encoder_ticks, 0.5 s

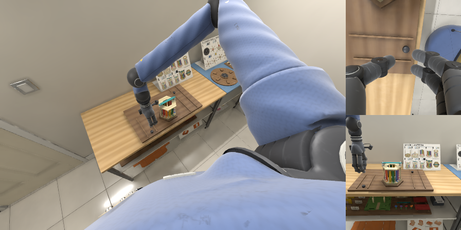R joints 98 20 -122 117 -61 -6 -12, 597 -30 167, 0 0 -100, -96 -27 0, 28, tips 0 -26 177, 15 24 178, -15 25 178. Torso joints 857. Base. Head -20 55. Camera 125 -28 882, 53 -19 -82, -34 -94 0
3165,2276,660,3381,1358,1977,1909,28,0,-26,177,15,24,178,-15,25,178,857,0,0,2048,1822,2675

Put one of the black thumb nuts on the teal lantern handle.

3075,2241,621,3316,1401,1905,1880,28,0,-26,177,15,24,178,-15,25,178,860,0,0,2048,1824,2675
